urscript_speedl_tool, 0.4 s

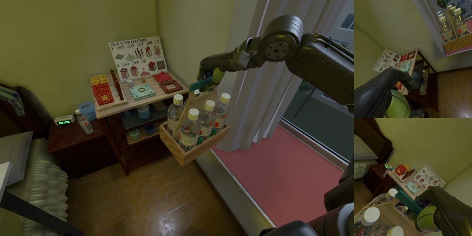R 88 256 411, -16 98 15, -68 -21 70, 0, tips 15 48 121, 22 53 125, 5 50 123, -13 49 122, -26 54 109. L -428 255 272, 6 99 11, -52 12 -84, 49, tips 15 -15 124, 24 -79 126, 6 -79 125, -10 -40 66, -22 -39 59. Base. Camera 1433, 0 68 73, 100 0 0

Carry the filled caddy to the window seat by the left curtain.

speedl(in_tool([-0.001, -0.001, 0.000, 0.00, 0.00, 0.00]), a=5) # right
rq_move(255) # right
set_thumb([0.000, 0.000, 0.000]) # right
set_index([0.000, 0.000, 0.000]) # right
set_middle([0.000, 0.000, 0.000]) # right
set_ring([0.000, 0.000, 0.000]) # right
set_little([0.000, 0.000, 0.000]) # right
speedl(in_tool([0.001, -0.001, 0.000, 0.00, 0.00, 0.00]), a=5) # left
rq_move(126) # left
set_thumb([0.000, 0.000, 0.000]) # left
set_index([0.000, 0.000, 0.000]) # left
set_middle([0.000, 0.000, 0.000]) # left
set_ring([0.000, 0.000, 0.000]) # left
set_little([0.000, 0.000, 0.000]) # left
set_base([0.000, 0.000, -0.558])
